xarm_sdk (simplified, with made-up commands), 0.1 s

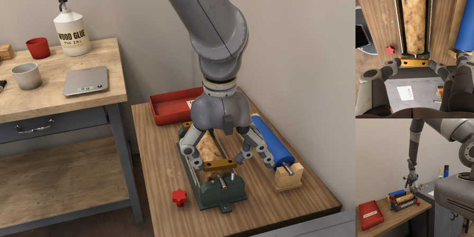R 581 -75 131, 2 0 -100, 99 -17 2, 68, tips 0 -47 176, 30 107 170, 0 45 178, -30 102 173. Base. Camera 389 -478 564, 21 79 -58, 95 -30 -7
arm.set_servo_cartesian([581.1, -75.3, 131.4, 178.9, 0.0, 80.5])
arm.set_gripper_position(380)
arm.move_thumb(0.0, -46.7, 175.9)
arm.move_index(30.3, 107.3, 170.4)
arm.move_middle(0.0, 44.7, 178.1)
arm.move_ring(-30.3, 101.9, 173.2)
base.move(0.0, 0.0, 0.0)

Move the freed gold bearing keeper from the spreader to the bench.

arm.set_servo_cartesian([566.5, -41.6, 134.3, 178.8, 0.0, 63.8])
arm.set_gripper_position(298)
arm.move_thumb(0.0, -31.5, 173.8)
arm.move_index(30.3, 103.4, 173.4)
arm.move_middle(0.0, 21.5, 174.0)
arm.move_ring(-30.3, 97.4, 175.1)
